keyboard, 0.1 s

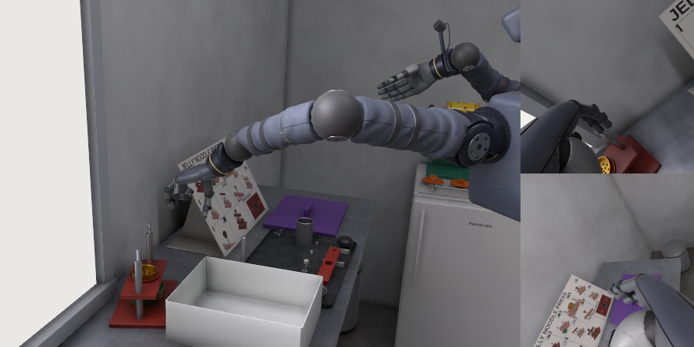R 358 207 1540, -92 38 -6, 6 30 95, 96, tips 15 -12 123, 21 106 124, 4 106 125, -13 107 122, -28 104 102. L -158 491 1268, -16 99 0, 94 15 -31, 68, tips 15 -5 124, 24 -88 125, 7 -89 125, -10 -41 66, -21 -39 60. Base. Camera 711, 1 30 95, 100 -4 0

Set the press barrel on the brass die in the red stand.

L> d15 w14 e4 j2
